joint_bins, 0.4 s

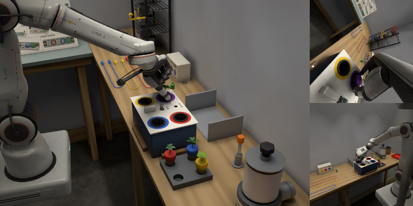R joints -2 0 121 -109 -53 58, 574 152 139, 49 1 -87, -2 100 0, 27, tips 21 33 177, 22 100 178, 9 61 100, -14 58 91, -30 55 81. Torso joints 470. Base. Camera 303 -970 800, 17 83 -52, 97 -22 -3

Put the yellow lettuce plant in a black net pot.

128 127 127 126 126 132 55 128 126 128 128 131 128 128 129 130 128 127 128 128 128 128 128 128 128 128
